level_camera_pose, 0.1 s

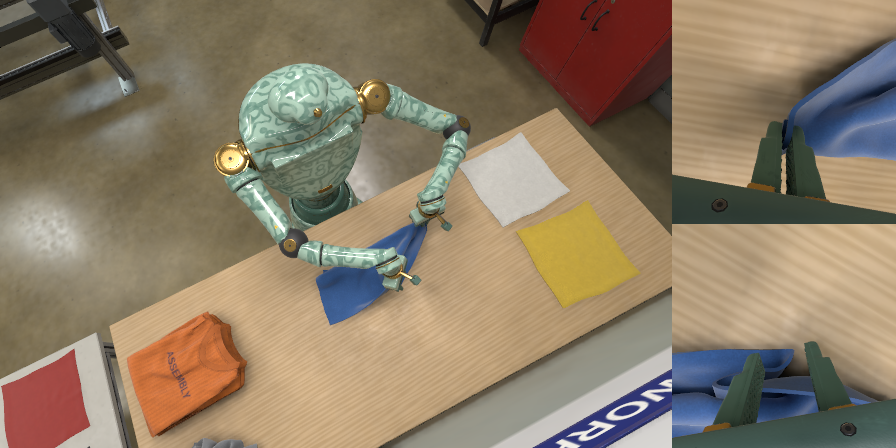R 107 1320 286, 28 95 -10, -33 -1 -94, 37. L 197 1307 496, 1 100 1, -90 1 -43, 6. Base. Camera 2189, -9 93 36, 100 9 0
R527830321528595490467499406037 L549827374501600501410501457006 B500500500

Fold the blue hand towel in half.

R527835321528595489467499406037 L549827374501600501410501457007
